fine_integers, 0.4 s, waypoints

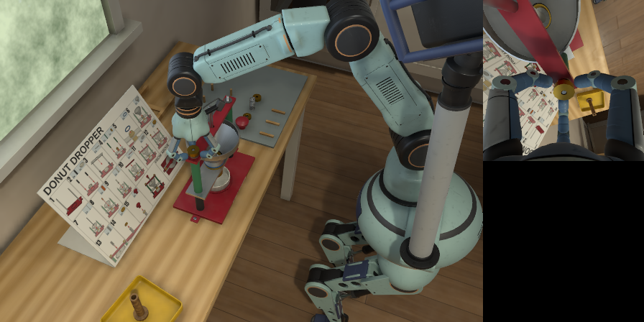R 481 206 246, 0 1 -100, -52 85 1, 37, tips 0 -27 132, 23 13 133, -22 13 133. Base. Camera 86 862 1120, 24 -60 -77, -93 -37 0
48066,20626,24642,-8482,30189,140,3652,0,-2683,13223,2271,1324,13278,-2227,1276,13256,0,0,0

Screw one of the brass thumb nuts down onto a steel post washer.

48062,20630,24654,-20737,23478,164,2797,0,-2183,13223,1871,1024,13278,-1827,1076,13256,-1,5,0
